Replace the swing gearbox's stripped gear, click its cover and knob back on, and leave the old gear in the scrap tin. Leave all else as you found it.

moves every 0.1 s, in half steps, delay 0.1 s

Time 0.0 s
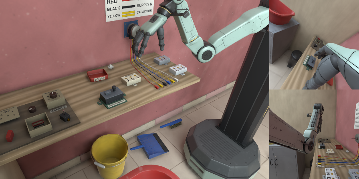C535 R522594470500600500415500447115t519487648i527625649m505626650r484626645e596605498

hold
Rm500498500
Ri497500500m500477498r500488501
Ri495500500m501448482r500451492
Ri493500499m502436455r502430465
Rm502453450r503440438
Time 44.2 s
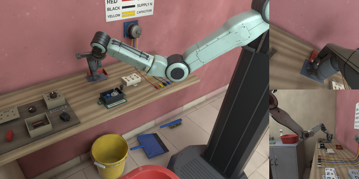C535 R453633475498600501463498593000t519543648i522570650m508554576r487552567e549601442

R569502434504492500500
R566502438502492500500
R560502443502492500500
R545508457
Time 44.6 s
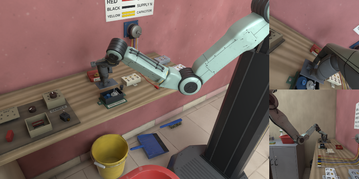C535 R467633461497600504457495590000t519543648i522570650m508554576r487552567e562613435

R527510475502498498500
R511508489t503516495
hold
hold
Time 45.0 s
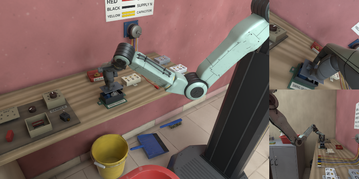C535 R472635456497600505455494589000t520543648i522570650m508554576r487552567e568618432

R502500500
hold
R500504500498498498500
R498508502496498496500
R498510502496500496500
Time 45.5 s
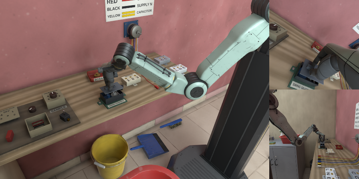C535 R472636456498600504455496589000t520543648i522570650m508554576r487552567e568618432

R498512500
R500512500498500498500
R500510500
R500506500
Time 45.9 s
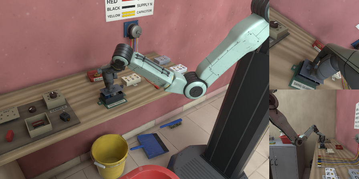C535 R472638456500600502455499589000t520543648i522570650m508554576r487552567e568617433

hold
hold
hold
R500510500t504519494i503482494
R500522500t504519493i503481493
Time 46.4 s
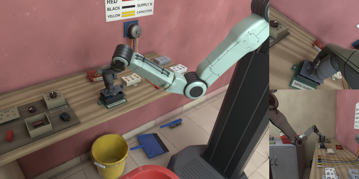C535 R472639456500600502455499589000t520543648i522570650m508554576r487552567e568617433

R500524500
R502520500
R500518500
R500520500
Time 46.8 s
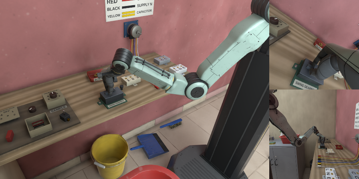C535 R472643456500600502455498589000t520543648i522570650m508554576r487552567e570618433

R500528500
R500532498
R500534498500500498500t501519494
hold
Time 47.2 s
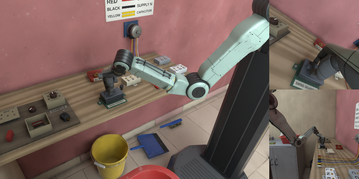C535 R472643456498600502455497589000t520543648i522570650m508554576r487552567e570619433

hold
R500524500
R500514500
R500504498
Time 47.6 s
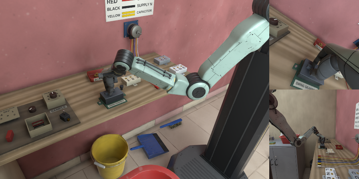C535 R472643456498600502455498589000t520543648i522570650m508554576r487552567e570619433

R500496498
R500494500
hold
hold
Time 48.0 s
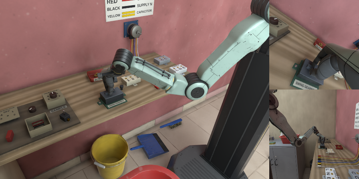C535 R472643456500600502455498589000t520543648i522570650m508554576r487552567e570619433

R500498500t501510497i502490497
R500500500t500499500i500499500
Ri500501500
hold
Rt500500499i500501500
R502498498t500499500
R502484500t500495500i499505500m500500501r500500501
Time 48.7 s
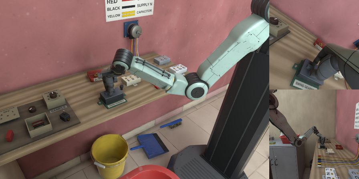C535 R472643456500600502455498589004t520541648i522572651m508554576r487552567e570618433

R502470504t500498500i499502499m500500502r500498503
R515468528t500496500i499504499m500501504r500498505
R532476555t500494500i499506500m500499507r500499506
R544488574498500498500m500500505r500499507
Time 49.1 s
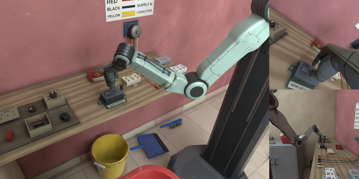C535 R475637460499600502455498589010t519537648i521576650m508554579r487550571e569618434

R547498581m500498507r500499506
R547510579498500498500r500498505
R540518568498498500500m500499505
R525528542
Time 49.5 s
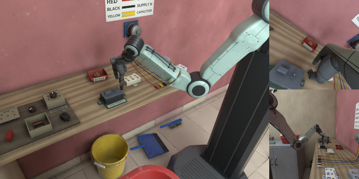C535 R485638478500600500454500589016t519532648i520581650m508552586r487549578e576622441

R512532517m500500503r500500501
R502520504
hold
hold
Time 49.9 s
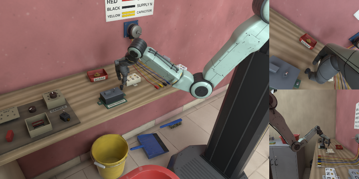C535 R487643482500600500454500589016t519532648i520581650m508552590r487548580e581624443

hold
R502512500
R502524498500502500500
R500528498
R500526498
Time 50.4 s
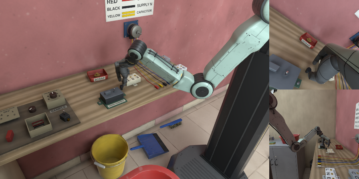C535 R487645481500600500454500589016t519532648i520581650m508552590r487548580e582625442

R500524500
R500520500t500501500i500497500
R500512500t500504500i501494500
R500506500i501494500
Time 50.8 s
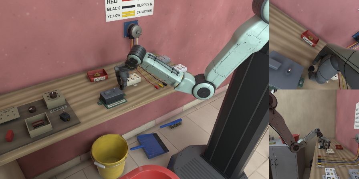C535 R487651481500600500455500589016t519532648i520581650m508552590r487548580e583625442

Rt500504500i501494500
Rt500503500i500494500
Rt500503500i500494500
Rt500502500i500496499
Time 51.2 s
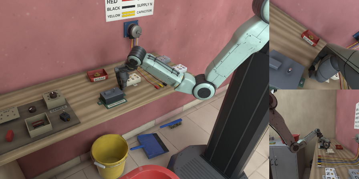C535 R487651481500600500455500589008t519536649i521574651m508552590r487548580e584625442

Rt501508498i502492497m500500497r500500498
R502498500t501514496i502487495m500499496r500500496
R502484500t501515495i502487495
R500468500t501516495i502485495m500500496r500500496
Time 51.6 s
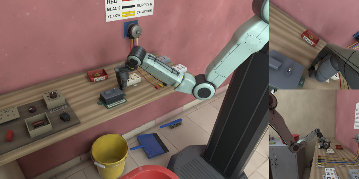C535 R487651481500600500455500589006t519537649i522572650m508552587r487548578e584625442

R498460500t502515496m500500496r500500497
R500462500m500500496r500500497
R500476500m500500496r500501497
hold
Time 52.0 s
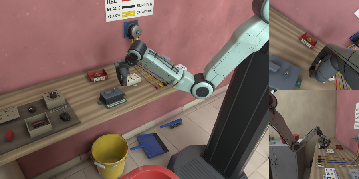C535 R487644481500600500455500589005t519537648i521571650m508552583r487548573e581624442

Rm500500496r500501497
hold
R500498500m500501497r500501497
R500482498
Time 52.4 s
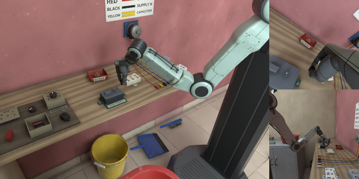C535 R487643481500600500455500589006t519537648i521571650m508552578r487550570e581624443

R497464494
R487456471m500501499r500502499
R476458444502500498500
R468474425
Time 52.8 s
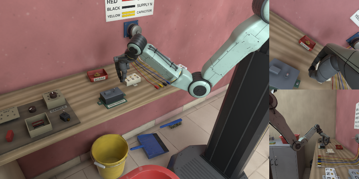C535 R486636479499600500455500589006t519537648i521572650m508553577r487551568e577622442

R465492419502500500500
R473504437
R482508462
R492508483
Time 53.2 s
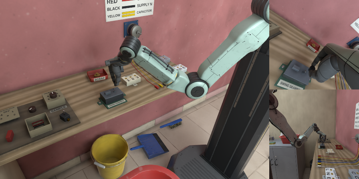C535 R479633463500600502455499589006t519537648i521572650m508554576r487552567e571619436

hold
hold
hold
R500504500
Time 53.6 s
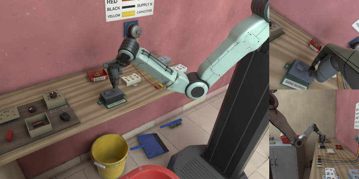C535 R478634461500600501455499589006t519537648i521572650m508554576r487552567e571619435

R500508500
R502510500
R502510500
R500508500502498500500
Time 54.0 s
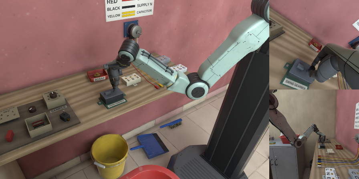C535 R478636461500600501455499589006t519537648i521572650m508554576r487552567e571620435

hold
hold
Rt503515496
Rt504519494i503482494r500499500
